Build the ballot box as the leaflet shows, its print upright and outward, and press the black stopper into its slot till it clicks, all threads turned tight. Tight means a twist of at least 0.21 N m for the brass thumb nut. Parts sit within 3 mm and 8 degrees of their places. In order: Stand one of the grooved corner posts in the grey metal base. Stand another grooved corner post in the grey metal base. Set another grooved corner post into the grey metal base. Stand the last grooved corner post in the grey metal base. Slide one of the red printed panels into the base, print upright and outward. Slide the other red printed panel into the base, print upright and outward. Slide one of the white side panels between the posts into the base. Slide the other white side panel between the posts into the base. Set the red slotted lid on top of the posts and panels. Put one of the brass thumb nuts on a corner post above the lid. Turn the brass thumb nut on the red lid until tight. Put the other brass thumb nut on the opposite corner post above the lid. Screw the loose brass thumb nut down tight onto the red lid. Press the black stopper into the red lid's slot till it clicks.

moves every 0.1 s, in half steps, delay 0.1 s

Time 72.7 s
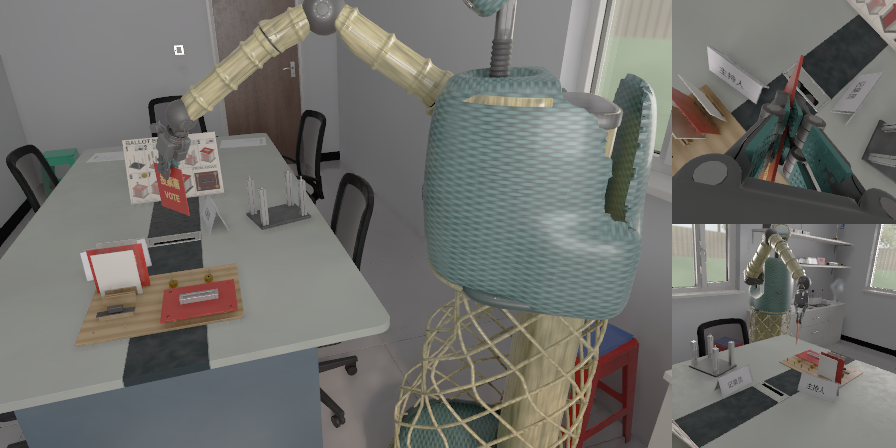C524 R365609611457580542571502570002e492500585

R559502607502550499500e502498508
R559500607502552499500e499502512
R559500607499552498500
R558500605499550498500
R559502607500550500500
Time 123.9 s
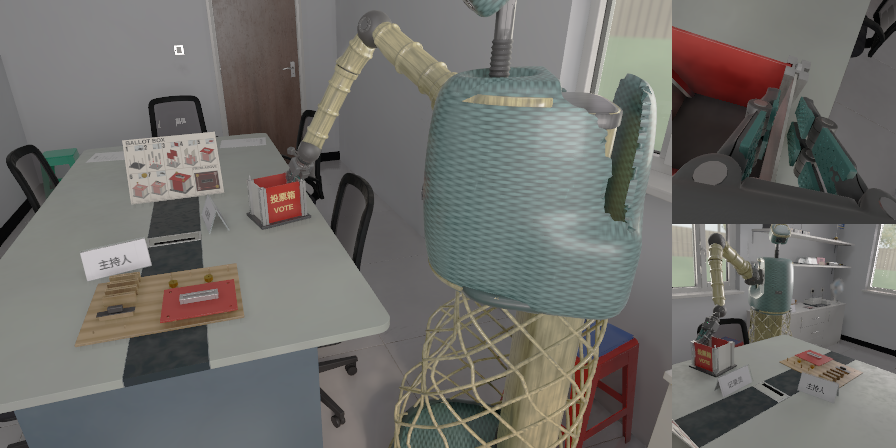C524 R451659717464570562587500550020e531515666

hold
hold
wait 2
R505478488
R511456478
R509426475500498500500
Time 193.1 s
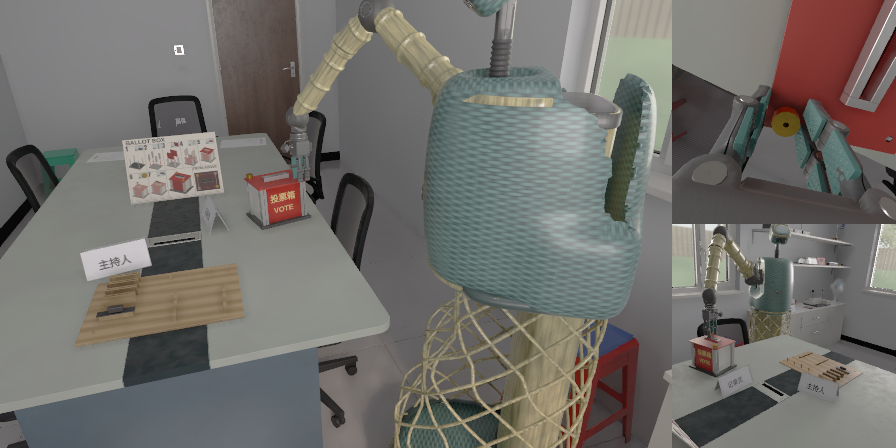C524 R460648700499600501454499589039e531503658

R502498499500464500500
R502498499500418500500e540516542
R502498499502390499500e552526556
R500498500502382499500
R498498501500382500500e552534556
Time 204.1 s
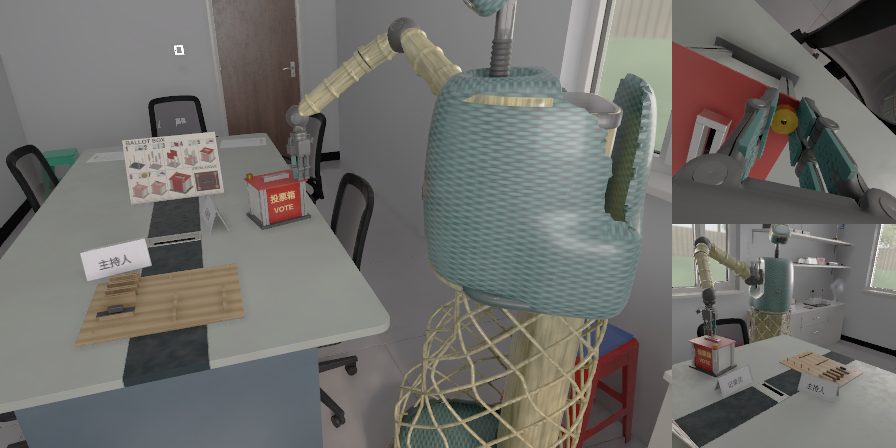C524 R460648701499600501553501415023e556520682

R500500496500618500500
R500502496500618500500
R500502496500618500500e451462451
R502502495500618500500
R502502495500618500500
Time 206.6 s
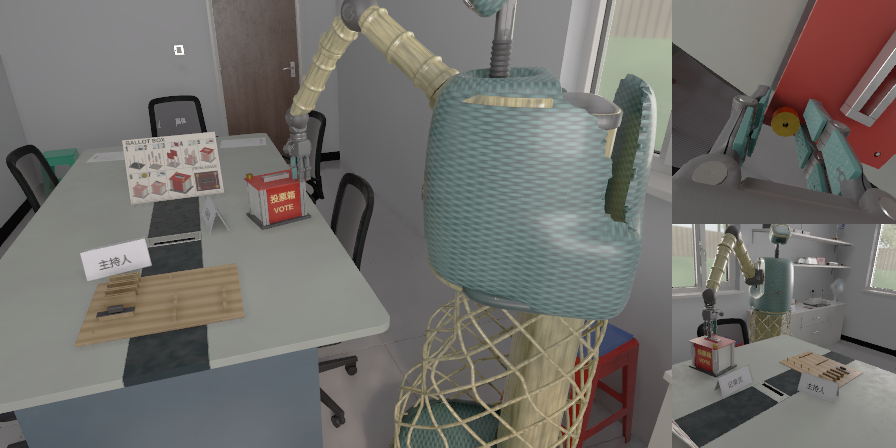C524 R460648700499600501424499565039e522501648

R500500500500382500500
R499500498500382500500e559516564
R500500500502382499500
R501500502502382499500
R500500500500382500500e559530559
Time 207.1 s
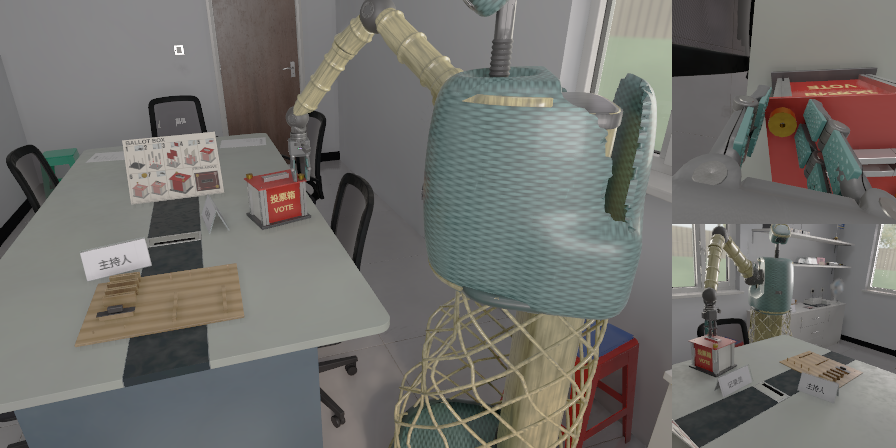C524 R460649700499600501408500461039e536505663

R501500497500382500500
R502498499500382500500e554536555
R499498498502382499500
R499498498502382499500e546542548
R499500498501382497500
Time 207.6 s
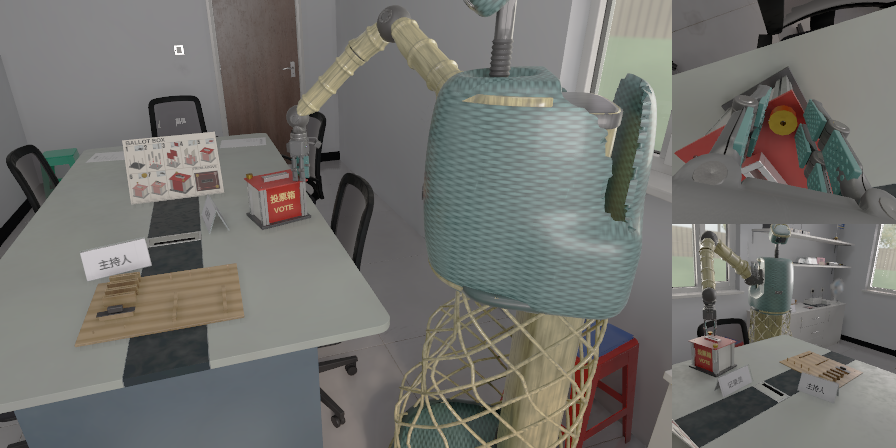C524 R460649700499600501482501402039e548512675

R500500500500386500500
R499498498500388500500e538542537
R501498497500388500500
R502498499502388499500
R500500500502388499500e526534523
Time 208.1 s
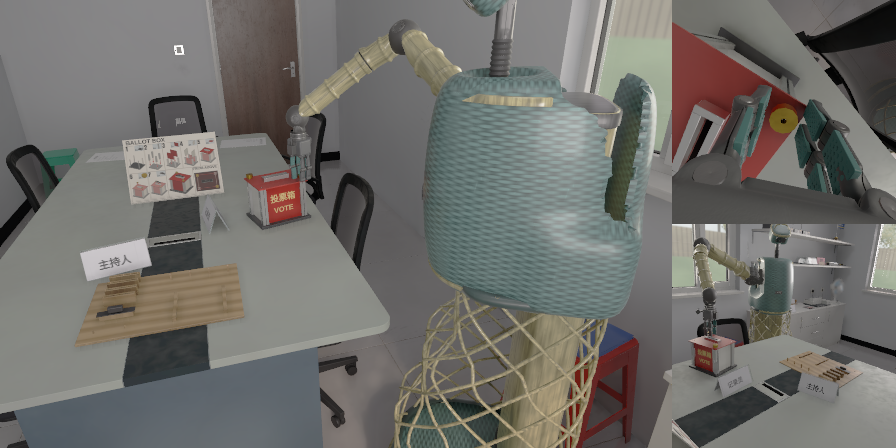C524 R460649700499600501584501446039e560525686

R499500498500390500500
R501500497499392498500e522534520
R499498498502394499500
R499498498502394499500e517530516
R501498497500392500500
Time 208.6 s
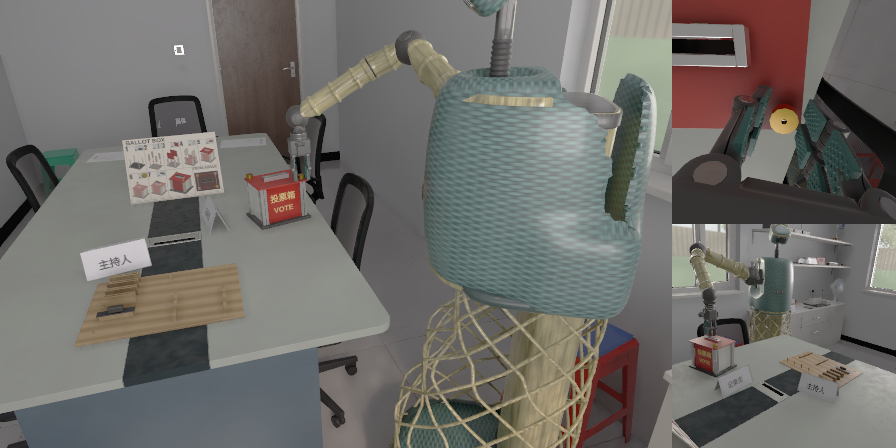C524 R460649700499600501594501533039e565532690

R502500499500396500500e525544521
R499498498500432500500e518540517
R500500500500476500461
hold
hold
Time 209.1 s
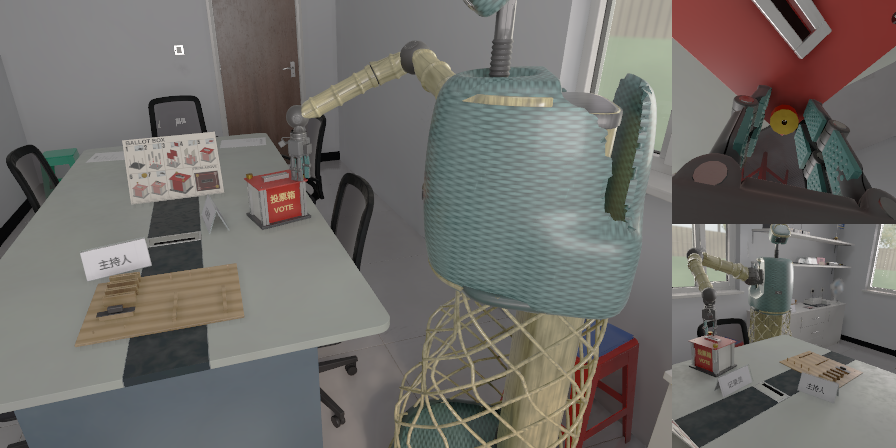C524 R460649701499600501551500586027e569540694

hold
R500498496500504500500
R500498496500540500500e488478490
R500498496500582500500e476458481
R500498496500604500500
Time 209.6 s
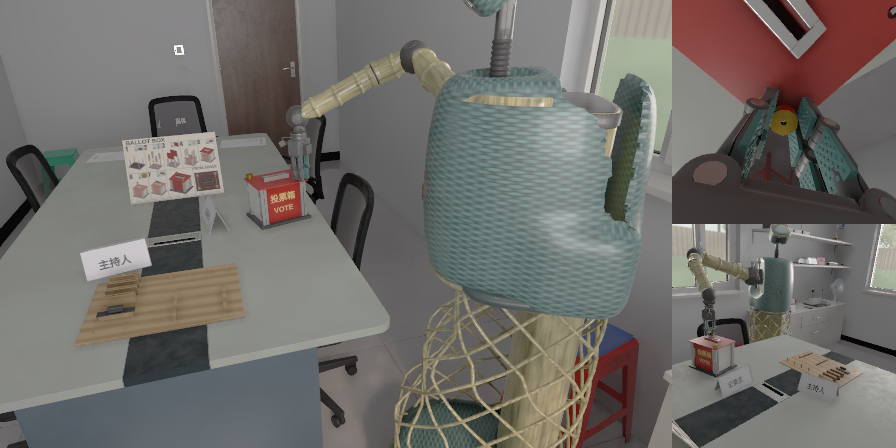C524 R460649701499600501560500580024e568539694

R500498496500606500500
R500500496498608501500
R500500496498608501500e483472484
R500500496501608502500
R501500497500608500500e481470481
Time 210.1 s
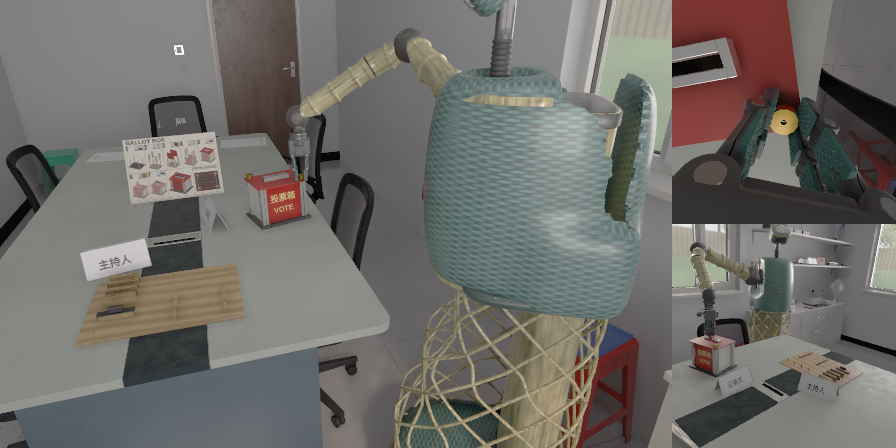C524 R460649701499600500600501495023e563529689

R501500497498610501500
R501500497498610501500e473466476
R500500496500612500500e469464471
R500500496500616500500
R500500496500618500500
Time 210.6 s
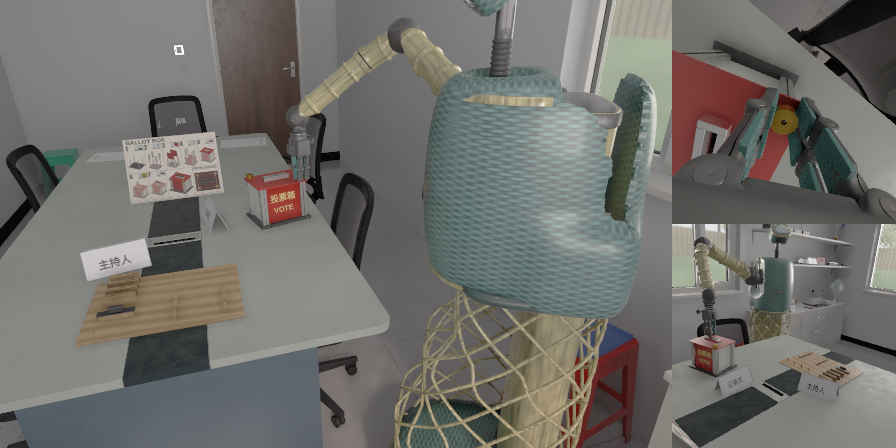C524 R460649701499600500538501408023e554518681

R500500496500618500500e457458457
R500500496500618500500
R500500496500618500500
R500502496500620500500e447464447
R500502496500620500500
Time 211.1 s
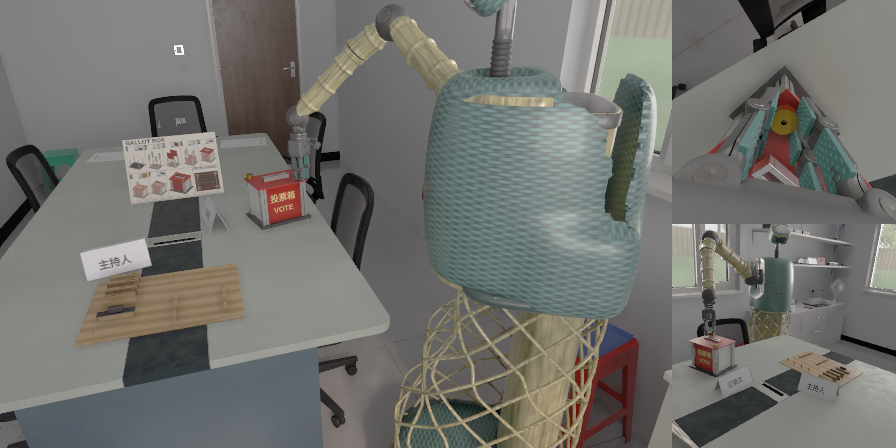C524 R460649701499600501444500417023e544510671

R502502495500618500500
R502502495500618500500e444476441
R502502495500620500500
R502502495500620500500
R502504495500618500500
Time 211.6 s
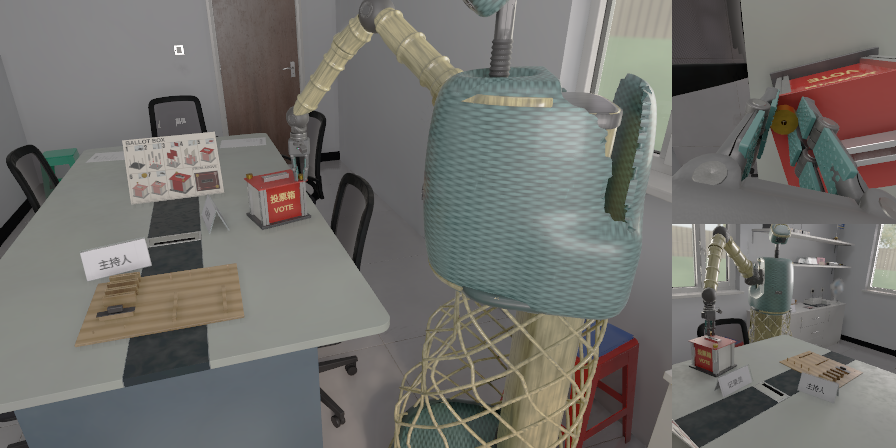C524 R460648701499600501401499512023e530503657

R502504495500618500500e445496443
R502504495500610500500
R502504495500570500500
hold
R502504495500506500500
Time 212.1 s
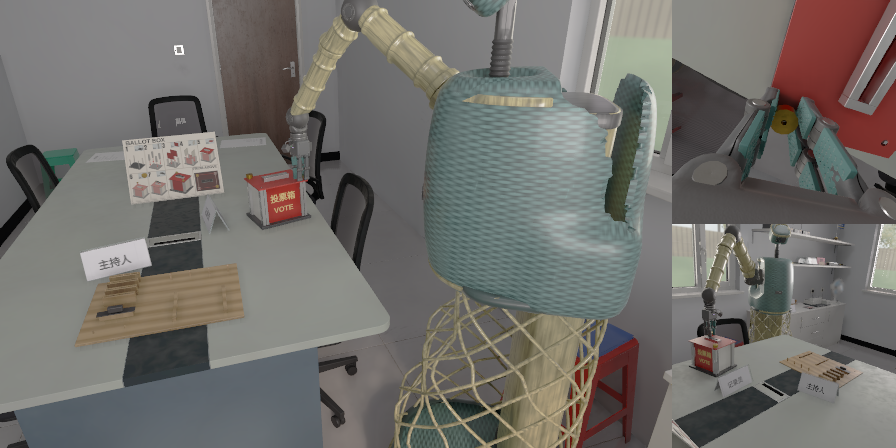C524 R460648701499600501452499588023e517501643

hold
hold
R502504495500498500516
hold
hold
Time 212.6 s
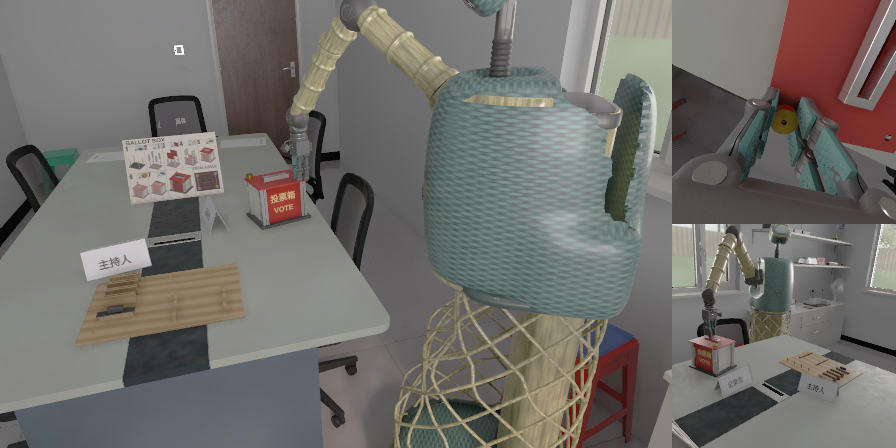C524 R460648701499600501454499589028e516501642

hold
R498502496500492500500
R499502498500450500500
R499502498499406498500
R501502502500386500500e555506561
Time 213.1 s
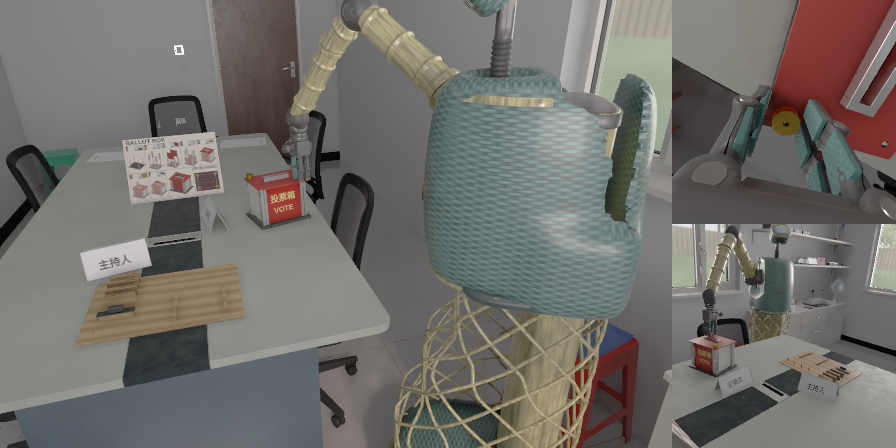C524 R460648700499600501442498581039e518501644

R501502502500380500500
R500502500500380500500e559516564
R499502498502382499500
R500502500502382499500e557524560
R500502500500380500500
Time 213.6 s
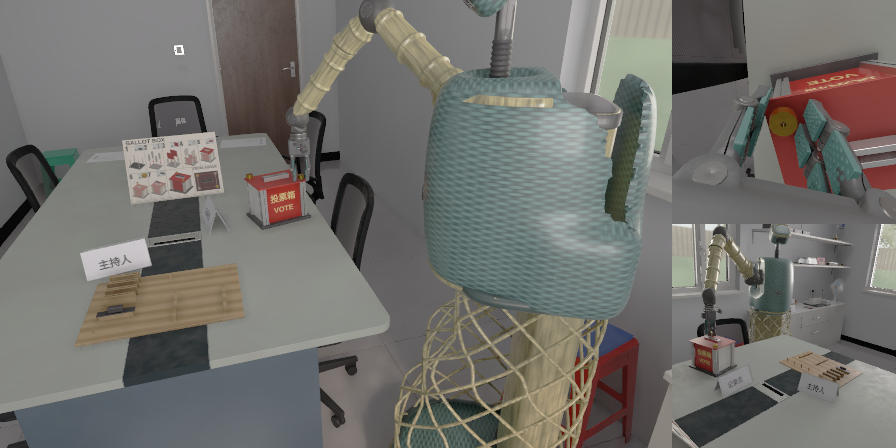C524 R460649700499600501401499487039e533504660

R503502501500382500500
R502502499502382499500
R501500497502382499500e550538551
R499500498502382499500
R501500502500382500500
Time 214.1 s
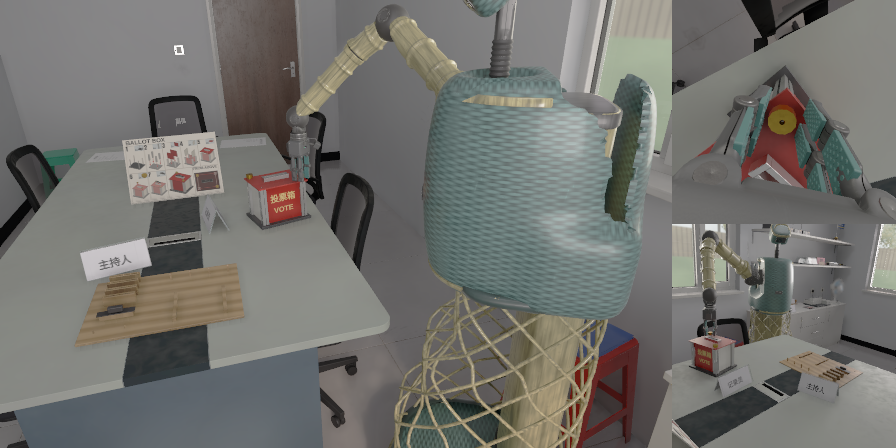C524 R460649700499600501467500406039e547512674

R500500500501382497500e540544542
R501500497501384497500
R499500498500388500500
R499500498500390500500e531538529
R502500499502392499500
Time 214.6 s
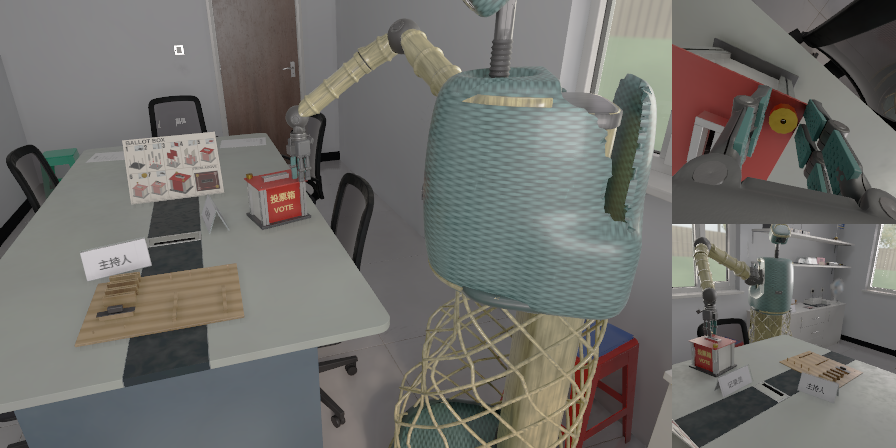C524 R460649700499600500575501434039e560525686

R500500500500392500500
R499500498500394500500e522534520
R499500498500394500500
R502500499502392499500
R500500500502392499500e519526515
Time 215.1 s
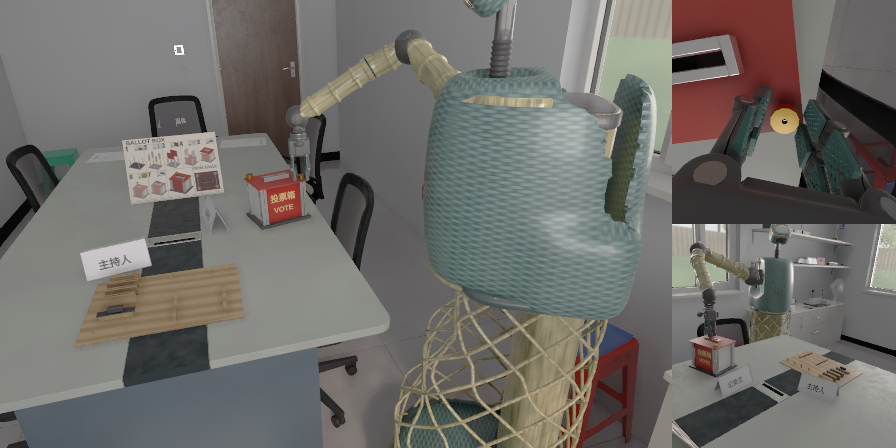C524 R460649700499600500598501517039e564532690

R501500497500392500500
R501500497500402500500e525546521
R499500498500442500500e518540517
R500500500500480500461
hold
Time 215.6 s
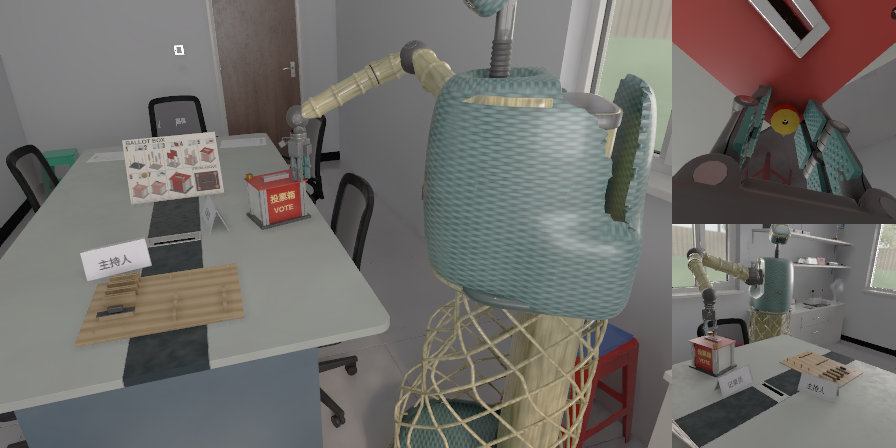C524 R460649700499600500552500586039e569541694

hold
hold
R501500497500510500500
R501500497500548500500
R501500497500584500500e493488495
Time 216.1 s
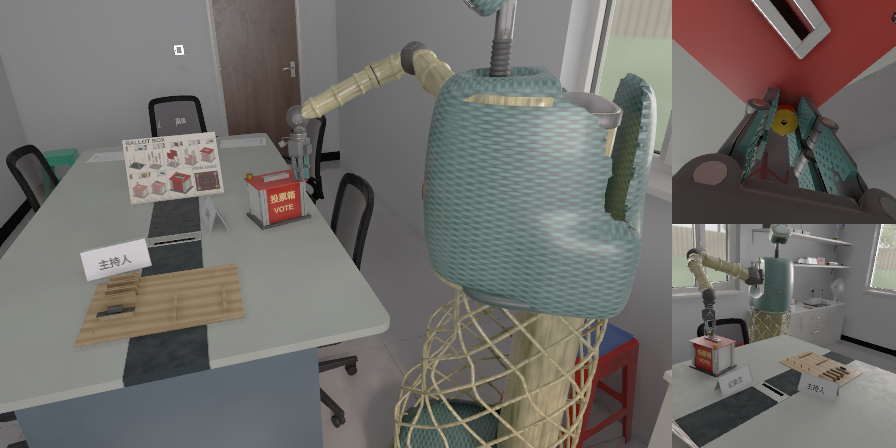C524 R460649701499600501556500583022e569540694

R501500497500602500500
R501500497500608500500e491482491
R501500497501610502500
R501500497501610502500
R501500497501608502500e487476489
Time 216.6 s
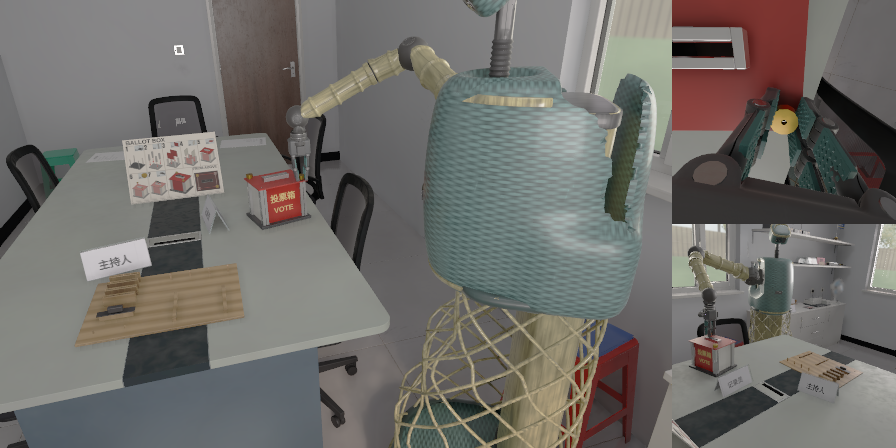C524 R460649701499600501599501512022e567536692

R501500497499608503500
R501500497499610503500
R501500497501610502500e482470483
R500500496500608500500
R501502497500608500500
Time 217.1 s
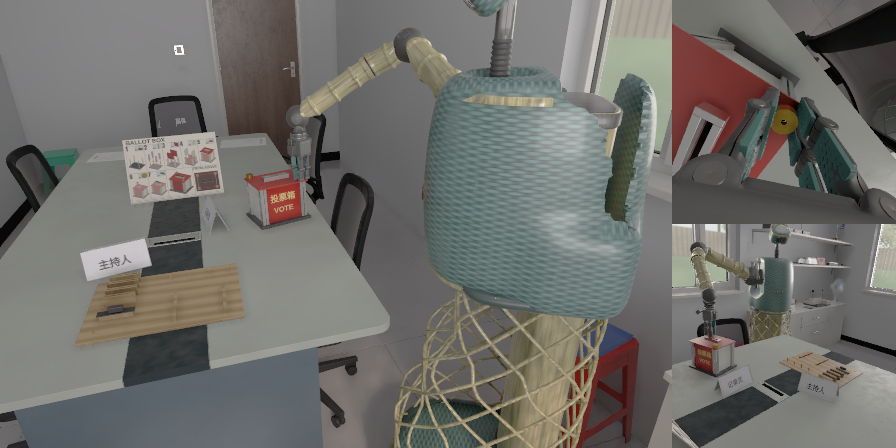C524 R460649701499600500563501423022e562529689

R501502497501610502500e473466476
R501502497501612502500
R501502497501612502500e469464471
R500502496501614502500
R500502496501614502500
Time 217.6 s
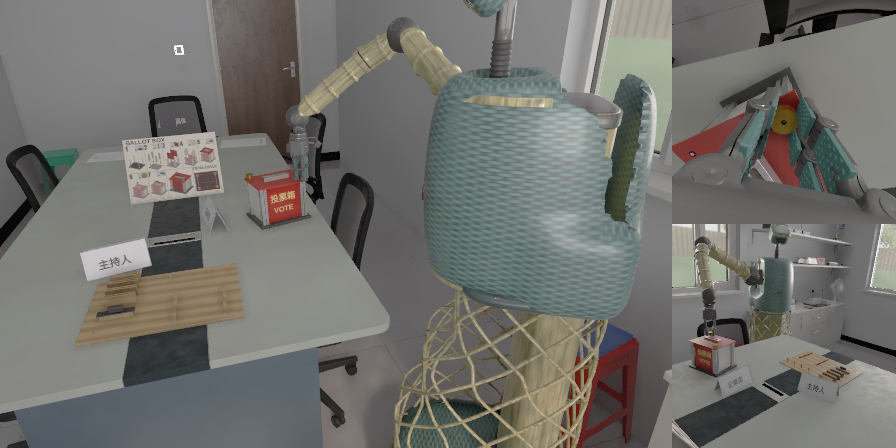C524 R460649701499600500458500409022e553518680

R500502496500614500500e457460457
R500504496500614500500
R500504496500614500500e451464451
R500504496500610500500
R500504496500602500500e455474454
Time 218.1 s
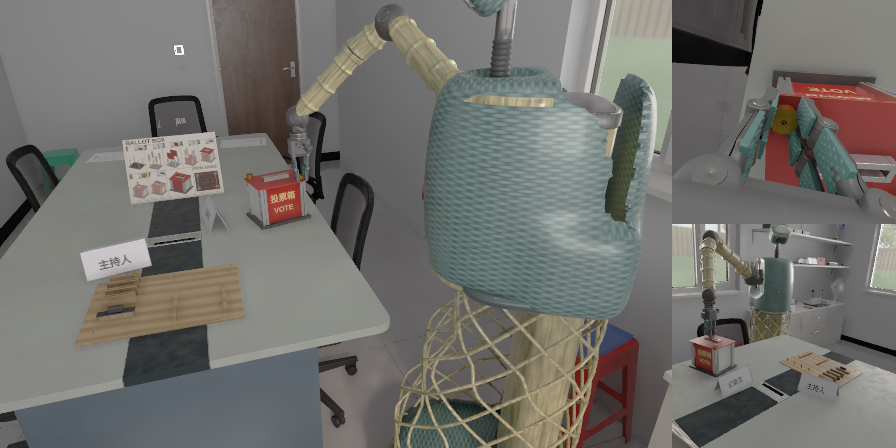C524 R460649701499600500400499492022e541508668

R500504496500592500500
R500504496500582500500
R500504496500576500500e462484463
R500504496500570500500
R502504495501566502500
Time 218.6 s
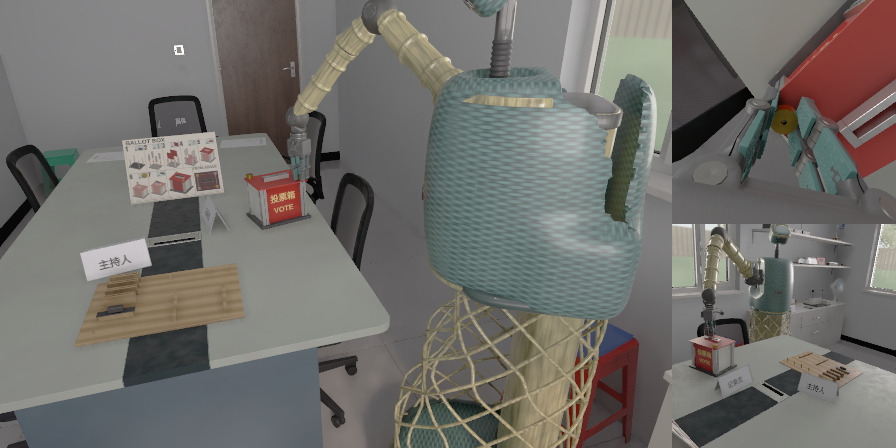C524 R460649701499600500423499564023e532503659

R502504495500562500500
R500504496500550500500
R500504496500528500500
R500504496500512500500
hold
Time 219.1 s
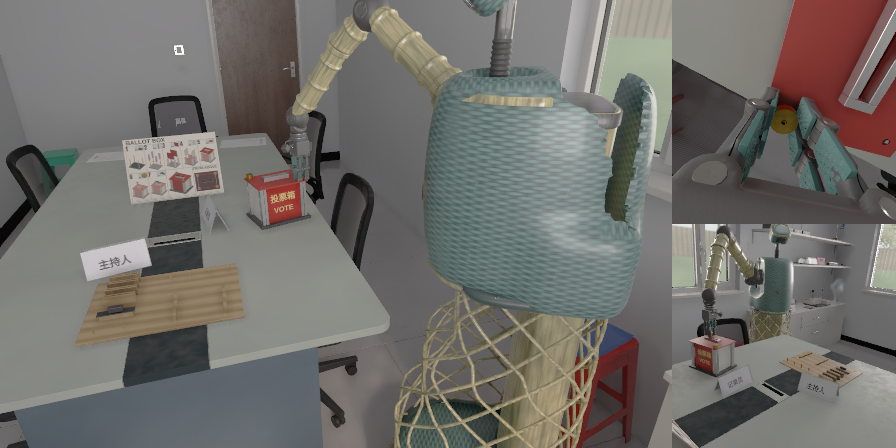C524 R460648701499600501452499588023e527502653

hold
hold
R500504496500502500521
hold
R500504496500502500500
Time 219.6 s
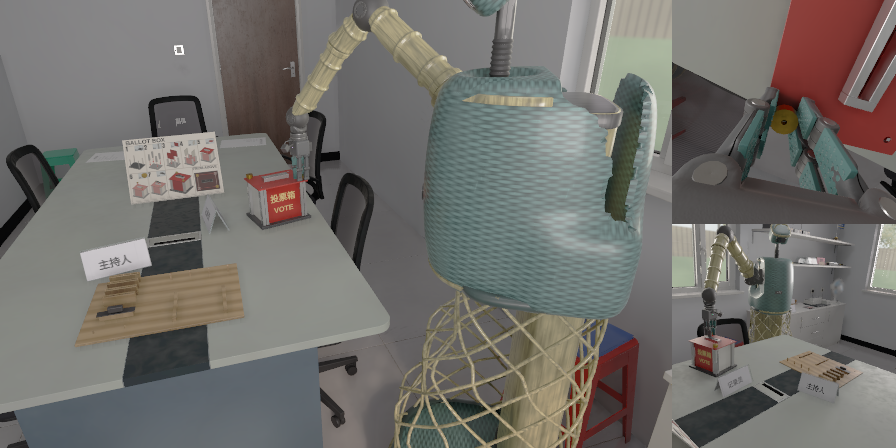C524 R460648701499600501453499588029e526502653

R501504497e505502504
hold
hold
hold
R501486497
R501468497
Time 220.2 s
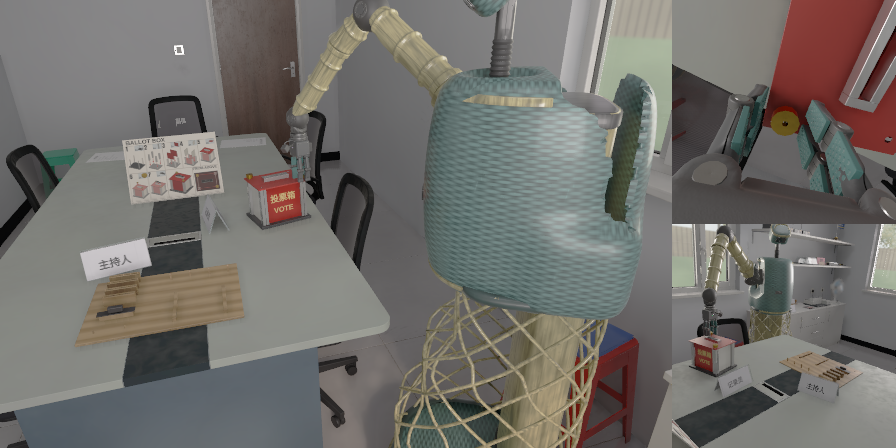C524 R460649700499600501454498589045e527502653

R499446498
R501438497
R501444497
R500460500e518480495
R498478501
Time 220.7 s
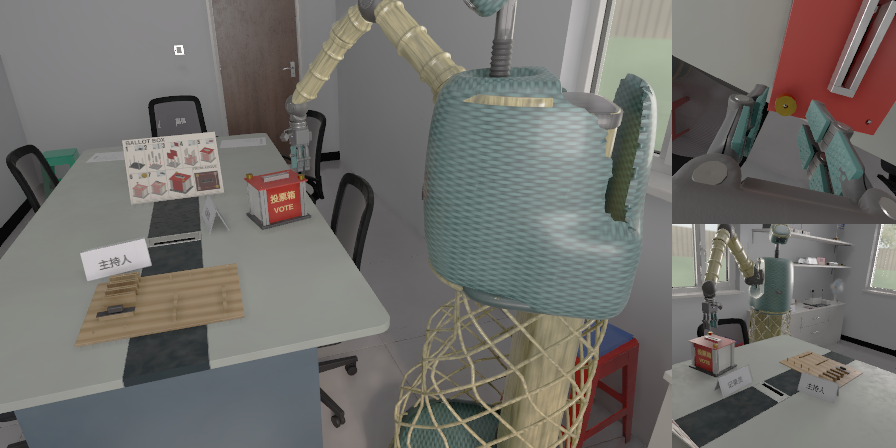C524 R460636700499600501454499589044e531495650

hold
hold
hold
R501498497 B500500501
B500500508
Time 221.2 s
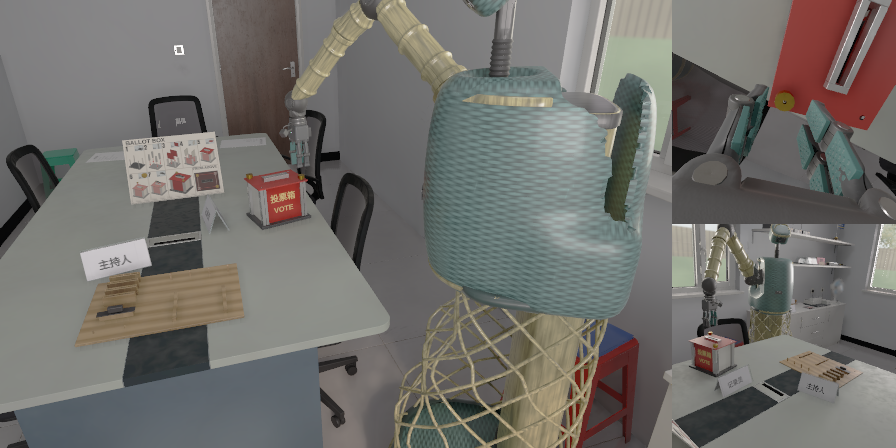C524 R460634700499600501454499589044e532494650

B500500520
B500500535
R495498496 B500500548
R494498494 B500500559
B500500567
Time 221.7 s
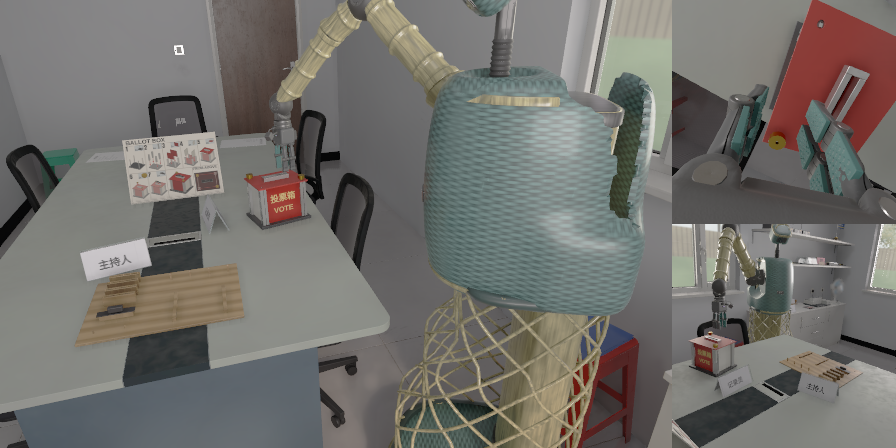C524 R443634686499600500445499584044e520493643

B500500572
B500500574
R500498496 B500500573
R501498497 B500500568
B500500560
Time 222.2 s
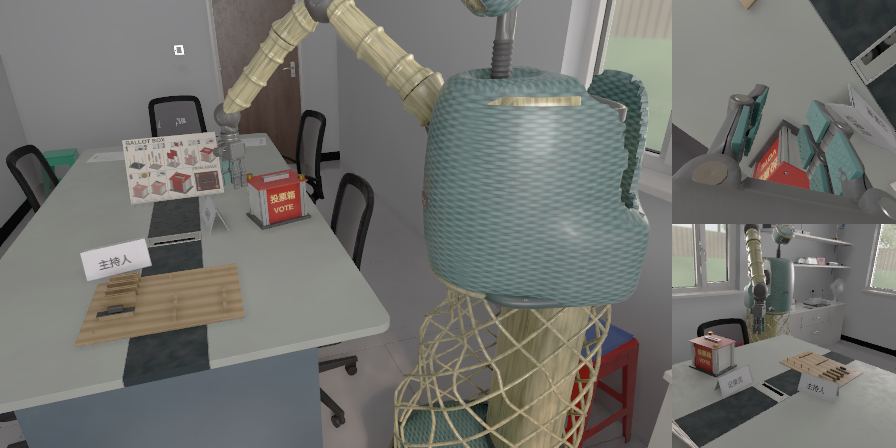C524 R399634633499600500424499565044e483494612

B500500550
R504500503 B500500537
B500500522
R502498504
R503498505
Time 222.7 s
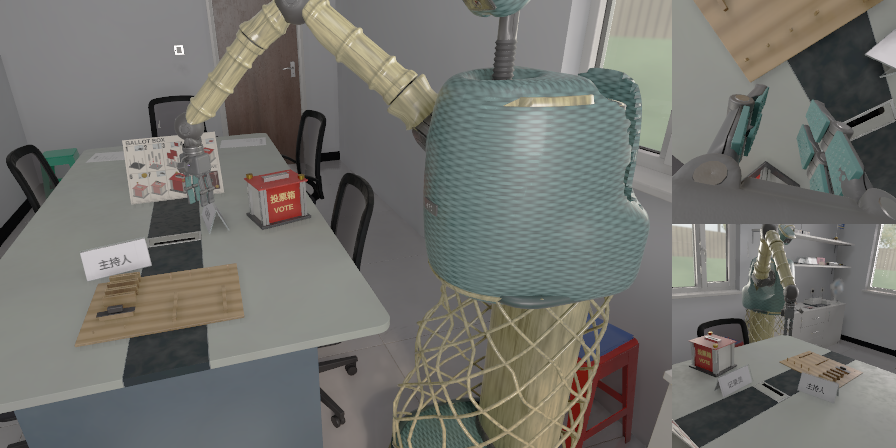C524 R385634605499600500415499553044e473494598

hold
hold
hold
R497502490500492500500
R491506482500484500500
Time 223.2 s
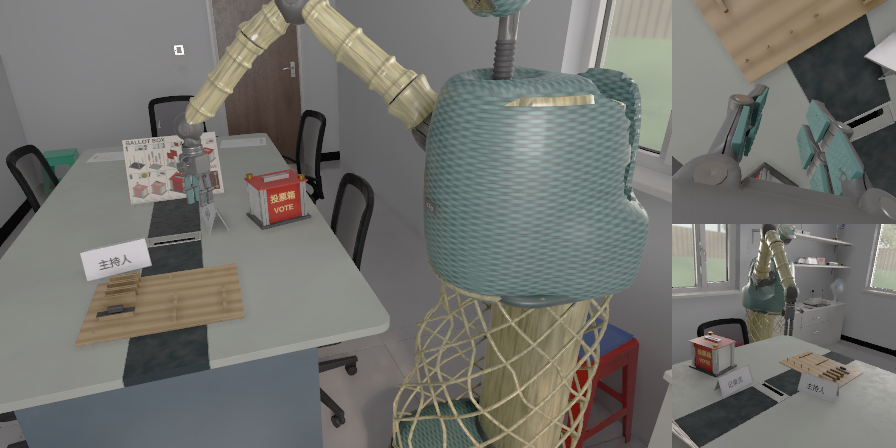C524 R385634605499600500415499553044e473494598

R480514467500472500500
R471520454500460500500
R463524438500446500500
R456530426500434500500e465546498
R446536411500422500500e458558497
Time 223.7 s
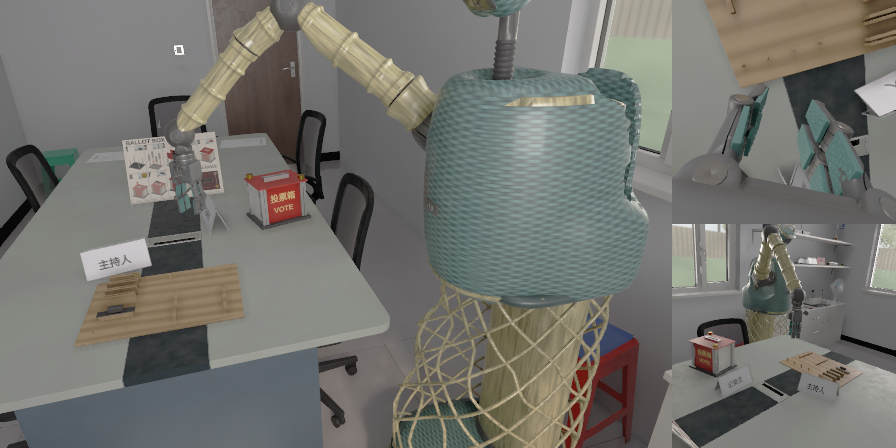C524 R378639593499600500402499519044e466502597

R441540402500414500497e451568490
R438542397498410501500
R438542397498408501500
R438540397498408501500
R437542395498408501500
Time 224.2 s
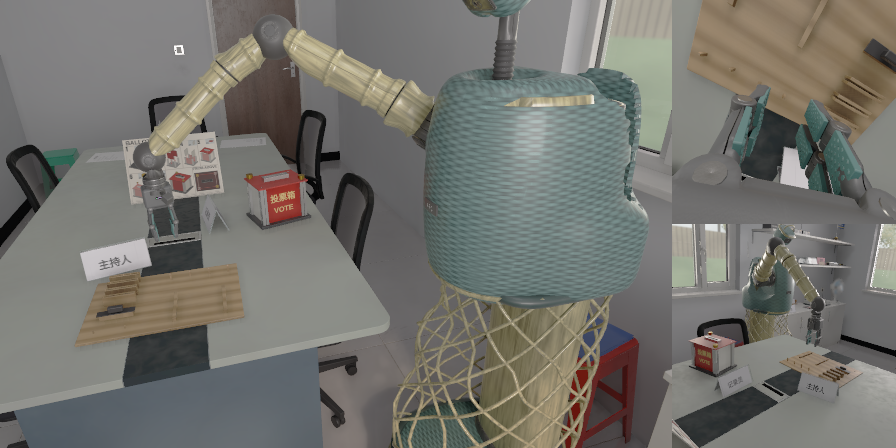C524 R363649570500600500414500448041e455517593

R437544395498408501500e454592456
R438544397499410503500e455598454
R440542400499412503500
R443542406498418501500
R453546421498432501500
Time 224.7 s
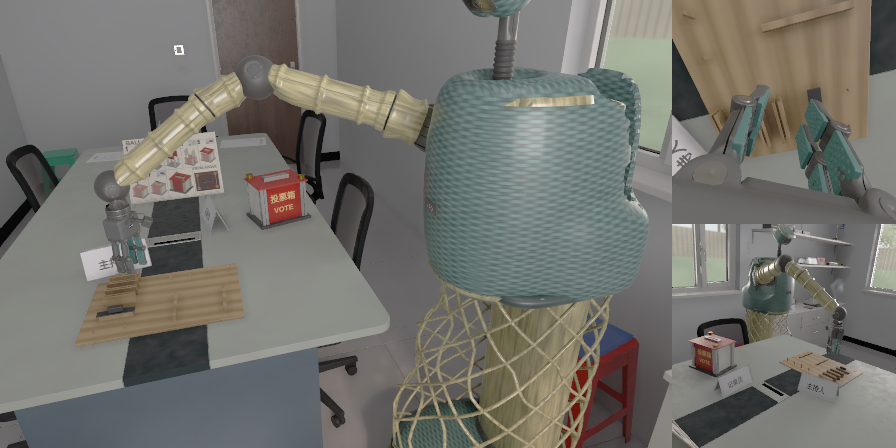C524 R346660544500600500482500402041e443542580

R465550439499446503500
R478546459499466503500
R489540479499482503500
R495524491
hold
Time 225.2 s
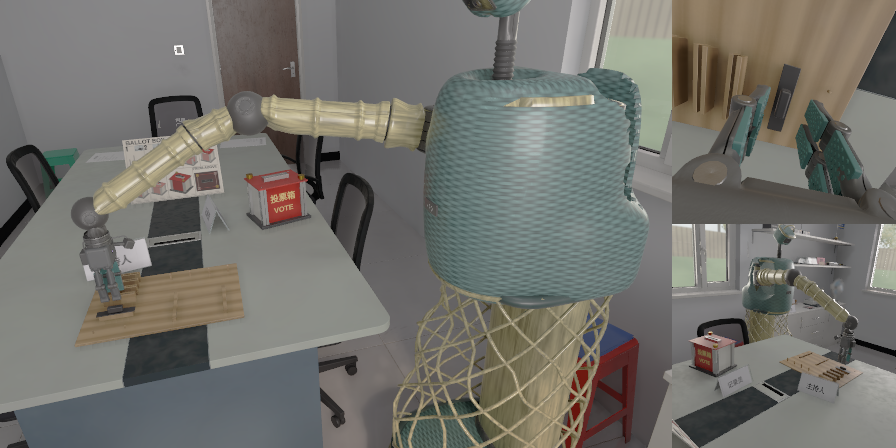C524 R337672530500600500525500403041e438562567

hold
R502498499
hold
hold
R500498504
hold
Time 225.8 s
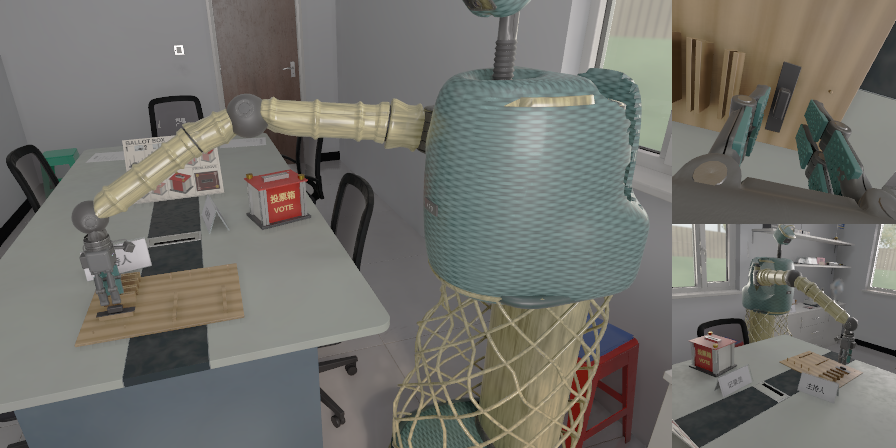C524 R337673529500600500525500403041e438563567

hold
hold
R498514501
R496530502
R496540502503500501500
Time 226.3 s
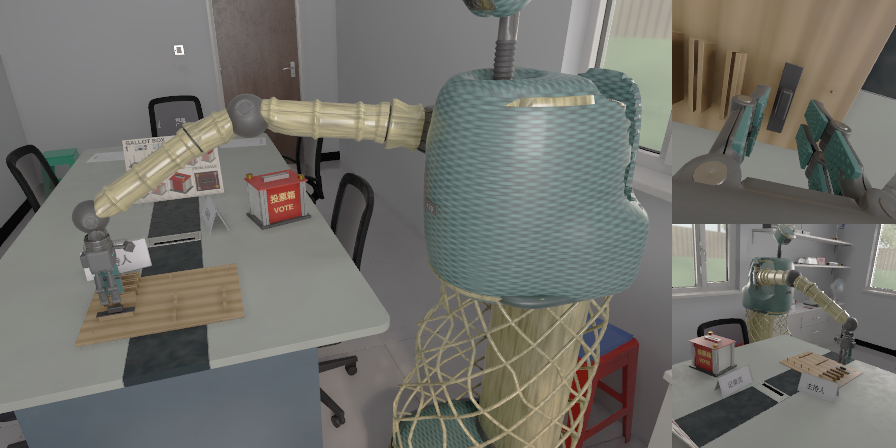C524 R337675530500600500525500403041e438565566

R498540501
R500532500
R502524499
R499510498
R501504497
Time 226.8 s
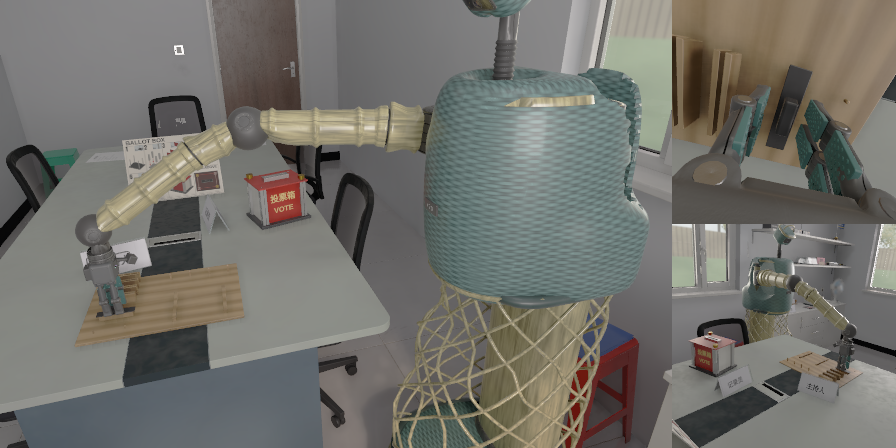C524 R336683530499600501525501403041e437571564

R501500497
R502498499500500500460
R500498500
hold
R501500502
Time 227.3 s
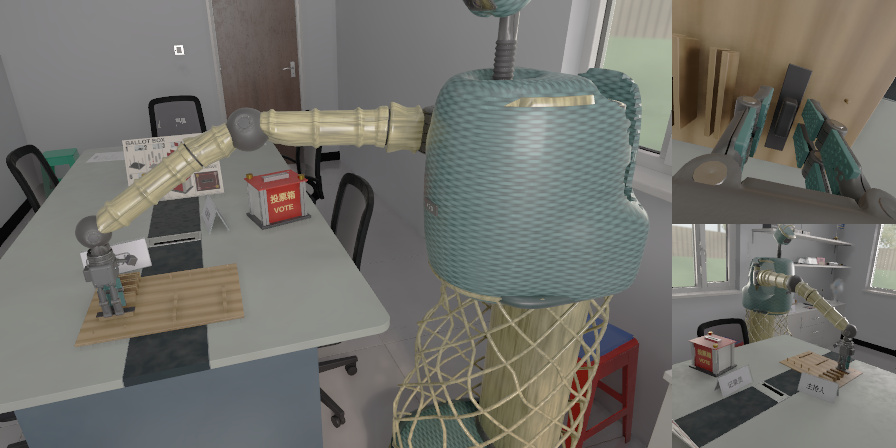C524 R336684530499600501525501403015e437571564

hold
hold
hold
hold
R500480500
R500458500e502474517
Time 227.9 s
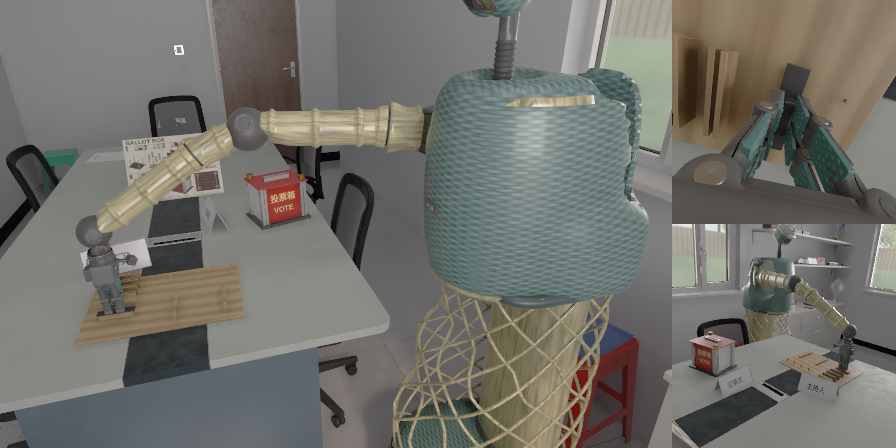C524 R336683530499600501525501403013e438570564

R501432502e502456521
R504420507500498500500e509436520
R510408522500492500500e510424536
R519404544499484498500
R528416574499478498500
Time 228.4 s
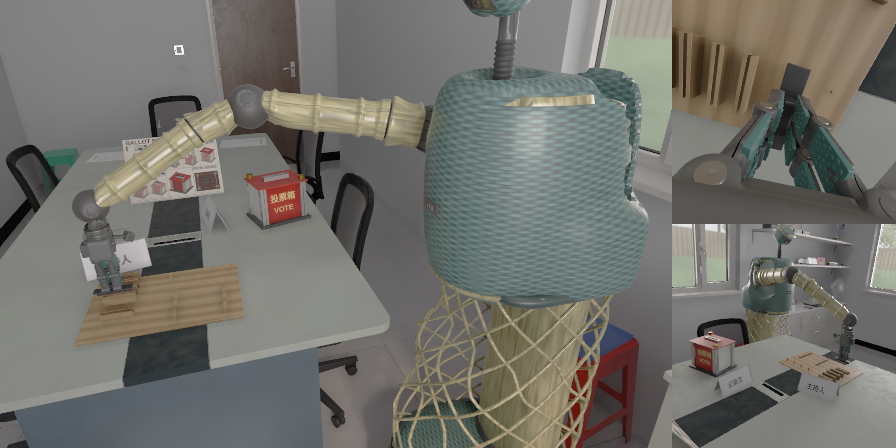C524 R337664534498600501529501404013e439557570

R533432596499472498500
R538444605501468497500
R538446605501468497500e536450601
R538446606502468499500e538458602
R539448608501466497500
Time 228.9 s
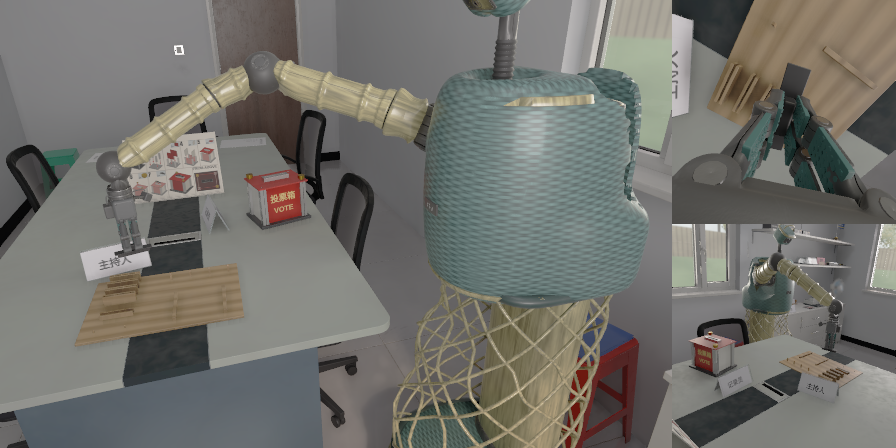C524 R348646562499600501556501417013e449536601

R540448610501466497500
R539448608502468499500
R537450603502470499500
R535452595501470497500e550486582
R529460580501474497500e544494570
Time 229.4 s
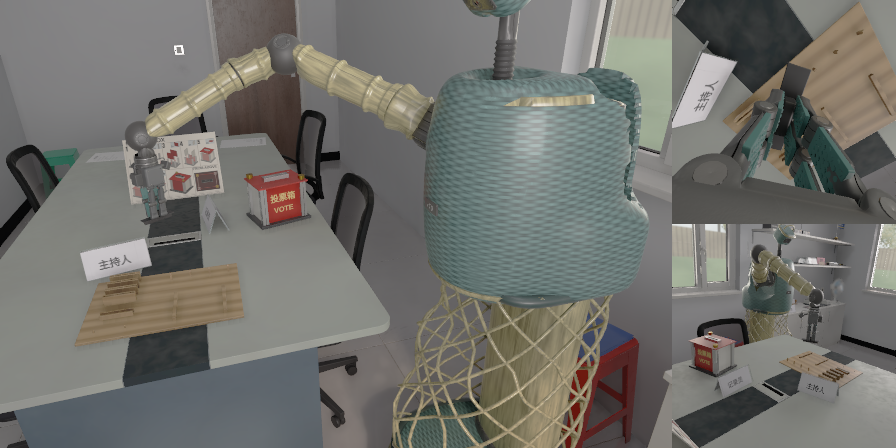C524 R357634587499600501576501435013e460528620

R523470565502480499500
R516478543502488499500
R511484526502492499500
R506492511
R502498504500498500500
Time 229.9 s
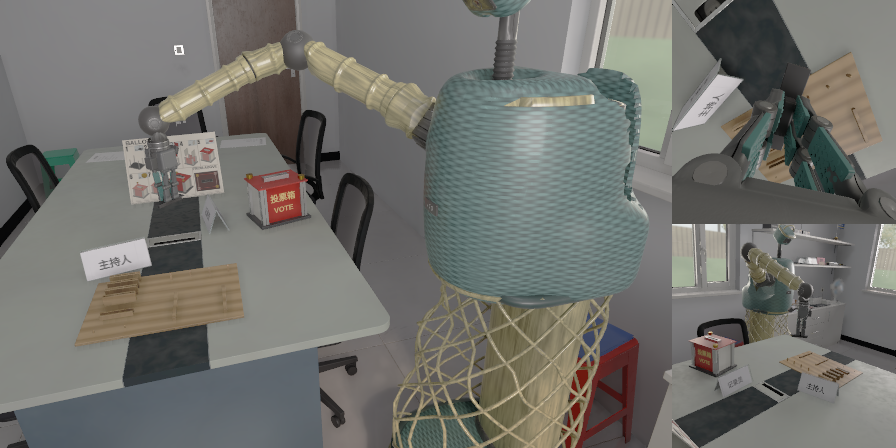C524 R362628600500600501584501446013e469527633

hold
hold
hold
hold
R499498494
R501496493
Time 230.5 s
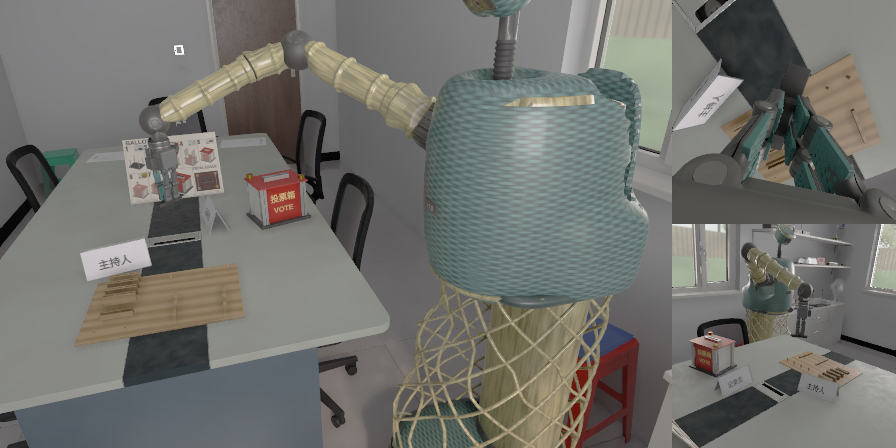C524 R362628601500600501584501446013e470527633

hold
hold
hold
hold
R500500500 B500500497
B500500487
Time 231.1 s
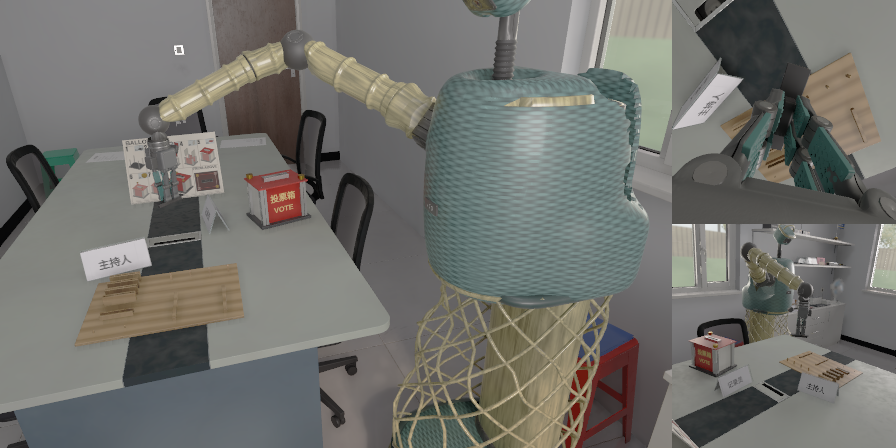C524 R362628600500600501584501446013e469527633

R503498501 B500500472
R505498504 B500500457
R504498507 B500500445
B500500435
R503496501 B500500429
